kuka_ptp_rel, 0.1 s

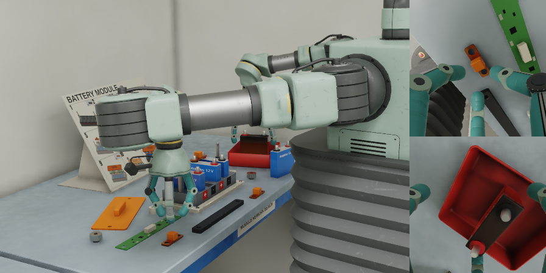R joints 92 40 -104 63 -131 96 66, 637 -424 943, 12 -30 -95, -34 89 -32, 128, tips 0 -70 146, 63 36 147, -63 36 147. L joints 85 52 -93 120 -129 103 44, 420 241 927, -1 0 -100, 99 14 -1, 35, tips 0 26 146, 22 -13 147, -22 -13 147. Torso joints 392. Base. Camera -409 1163 1392, 60 -76 -23, -79 -62 -2

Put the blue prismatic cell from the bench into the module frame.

R: PTP_REL {A1 0.71, A2 0.07, A3 -0.17, A4 0.18, A5 0.08, A6 0.62, A7 -0.38}
R: GRIP(117.5)
R: SET_thumb({thumb_x 0.0, thumb_y 4.1, thumb_z 1.0})
R: SET_index({index_x -5.0, index_y -3.0, index_z 1.0})
R: SET_middle({middle_x 4.0, middle_y -2.0, middle_z 1.0})
L: GRIP(35.5)
